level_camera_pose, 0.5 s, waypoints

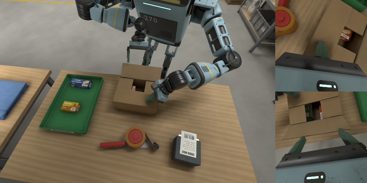R -7 587 598, -8 82 -57, -99 0 13, 110. L 52 640 352, -61 80 -4, -7 -1 100, 0. Base. Camera 1520, -1 84 54, 100 1 0
R498647400492582443401500513110 L513660338439580496493499600000 B500500500

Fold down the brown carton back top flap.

R497648389491580440401499514110 L513662337440580496492500600000
